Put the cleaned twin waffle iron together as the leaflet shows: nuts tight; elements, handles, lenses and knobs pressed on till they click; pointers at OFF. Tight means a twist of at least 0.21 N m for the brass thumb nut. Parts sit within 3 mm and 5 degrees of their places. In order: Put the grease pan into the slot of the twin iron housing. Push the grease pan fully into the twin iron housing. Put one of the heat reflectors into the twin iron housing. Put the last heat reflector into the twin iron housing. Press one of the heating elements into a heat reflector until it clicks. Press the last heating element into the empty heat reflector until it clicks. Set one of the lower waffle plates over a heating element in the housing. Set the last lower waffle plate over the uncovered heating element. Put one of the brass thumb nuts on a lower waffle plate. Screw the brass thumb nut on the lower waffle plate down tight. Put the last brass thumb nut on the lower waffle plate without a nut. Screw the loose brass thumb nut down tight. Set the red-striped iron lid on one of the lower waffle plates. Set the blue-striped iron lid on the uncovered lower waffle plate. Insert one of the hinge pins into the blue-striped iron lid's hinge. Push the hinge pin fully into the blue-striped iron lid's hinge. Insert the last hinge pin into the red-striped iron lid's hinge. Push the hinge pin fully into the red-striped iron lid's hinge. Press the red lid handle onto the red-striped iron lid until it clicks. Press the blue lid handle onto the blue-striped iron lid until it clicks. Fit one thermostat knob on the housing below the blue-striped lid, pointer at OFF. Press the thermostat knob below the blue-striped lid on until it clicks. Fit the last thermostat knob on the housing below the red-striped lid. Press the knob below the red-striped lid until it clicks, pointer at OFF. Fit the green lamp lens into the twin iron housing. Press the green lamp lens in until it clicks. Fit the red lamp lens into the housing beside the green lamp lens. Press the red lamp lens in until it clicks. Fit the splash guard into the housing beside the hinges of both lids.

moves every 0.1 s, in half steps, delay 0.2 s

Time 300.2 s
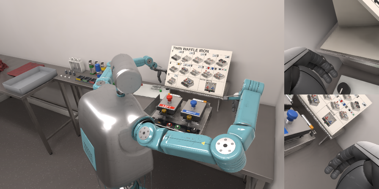C533 R596653437500600500528500596034t515522625i523571626m506571625e553627357 L529701615511598485416501446042t515481625i524424625m506425625e440648574

L514526507
L506512500
L504502499502500499500
hold
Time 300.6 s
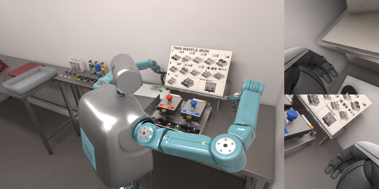C533 R596653437500600500528500596034t515522625i523571626m506571625e553627357 L532708618512598486418502442042t515481625i524424625m506425625e447651573

hold
L504516499501500502500
L507532497499500503500
L507538497499500503500
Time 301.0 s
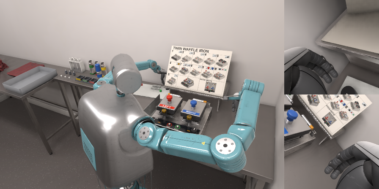C533 R595653437500600500528500596034t515522625i523571626m506571625e553627357 L533709618512598487419502442042t515481625i524424625m506425625e448652573

L507536495
L504532494
L502528495t500496500i500503500m500502501
L502518499t500491500i500508500m500508501
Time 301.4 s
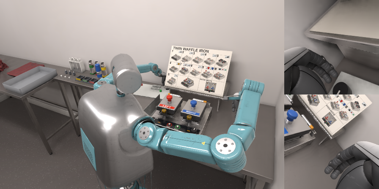C533 R596653437500600500528500596034t515522625i523571626m506571625e553627357 L534716617510598486418500442042t515481625i524424625m506425625e450656571

Lt500488500i500512500m500512500
Lt500495499i500502500m500503499
Lt501483495i499507498m500507497
Lt503469488i498512496m499512494
